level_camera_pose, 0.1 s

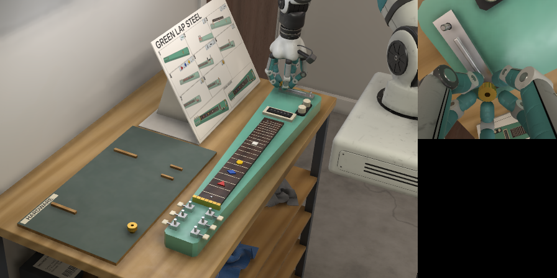R 261 905 1740, 0 100 0, -94 0 34, 28, tips 0 -21 146, 21 -7 147, 12 18 147, -13 18 147, -21 -7 147. Base. Camera 976, 2 54 84, 100 -4 0
R565726685500600500406500534028t500500500i500500500m500500500r500500500l500500500 B500500500

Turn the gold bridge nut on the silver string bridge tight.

R565726685500600500401500488028t500499500i500499500r500501500
